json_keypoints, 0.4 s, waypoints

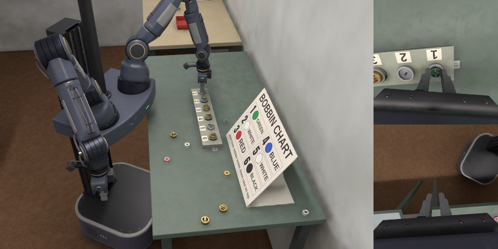R 308 -481 163, 0 0 -100, -50 86 0, 15. L 317 401 49, 0 0 -100, -35 94 0, 23. Base. Camera 889 -1094 1155, -31 70 -65, 91 41 0
{"right": {"points": [308.2, -480.9, 283.1, 316.6, -495.8, 163.0, 299.1, -465.7, 163.1]}, "left": {"points": [316.5, 400.5, 169.3, 309.2, 421.1, 49.4, 324.2, 380.4, 49.3]}, "base": [0.0, 0.0, 0.000]}

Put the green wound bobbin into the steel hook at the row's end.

{"left": {"points": [316.3, 400.5, 169.1, 307.0, 426.8, 49.2, 326.1, 374.8, 49.1]}}
